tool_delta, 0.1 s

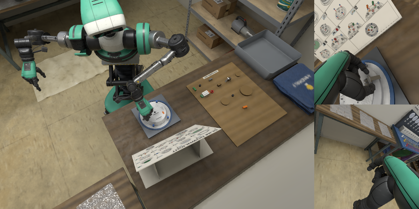R -690 857 651, 0 100 0, 2 0 -100, 55, tips 15 -1 125, 15 94 125, 6 43 74, -10 40 66, -22 39 60. L -101 1010 499, 9 99 4, -53 1 85, 15, tips 16 -26 124, 15 -68 125, 7 -44 67, -10 -41 60, -22 -40 55. Base. Camera 1870, -3 87 50, 100 3 0

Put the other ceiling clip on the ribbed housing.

R500500500500500500499t500500500i500500501m500500500r500500500l500500500 L500500499500500500499t499500500i499500500m500500502r500500502l500500503 B500500500
